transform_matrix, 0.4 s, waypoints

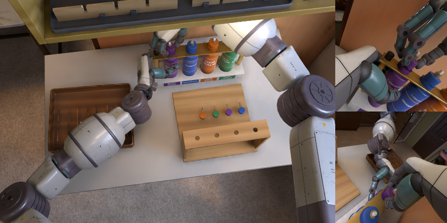R 839 -4 225, 0 0 -100, -40 92 0, 28, tips 21 33 153, 30 81 155, 6 83 154. L 840 1 133, 43 -81 -41, -88 -47 0, 46, tips 23 -23 153, 30 -88 155, 6 -89 154. Base. Camera 263 77 1195, 33 -4 -94, -13 -99 0
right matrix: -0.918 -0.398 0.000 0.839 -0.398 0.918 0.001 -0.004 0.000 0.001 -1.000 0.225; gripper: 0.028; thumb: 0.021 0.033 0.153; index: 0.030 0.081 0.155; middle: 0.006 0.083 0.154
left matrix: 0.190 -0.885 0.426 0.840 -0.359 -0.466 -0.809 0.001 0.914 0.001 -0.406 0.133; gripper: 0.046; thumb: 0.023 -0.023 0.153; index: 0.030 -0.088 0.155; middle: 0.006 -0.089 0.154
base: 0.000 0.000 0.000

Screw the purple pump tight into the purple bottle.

right matrix: -1.000 -0.014 -0.001 0.838 -0.014 1.000 0.000 -0.004 0.001 0.000 -1.000 0.225; gripper: 0.008; thumb: 0.023 0.050 0.148; index: 0.030 0.068 0.151; middle: 0.006 0.077 0.153
left matrix: 0.193 -0.884 0.425 0.840 -0.358 -0.467 -0.809 0.001 0.914 0.005 -0.406 0.133; gripper: 0.031; thumb: 0.025 -0.061 0.141; index: 0.029 -0.064 0.148; middle: 0.006 -0.078 0.151
base: 0.000 0.001 0.000
